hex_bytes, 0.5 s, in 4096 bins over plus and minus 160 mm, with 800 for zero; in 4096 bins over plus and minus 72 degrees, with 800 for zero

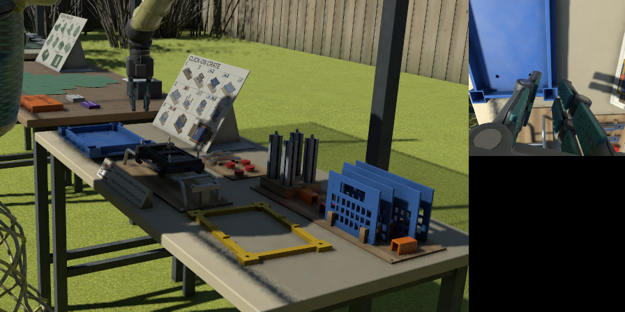R -277 409 1993, 1 100 -2, 97 -1 23, 28. Base. Camera 562, 1 27 96, 100 -5 0

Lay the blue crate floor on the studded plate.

B5F789AB37FF800620C0D800800800
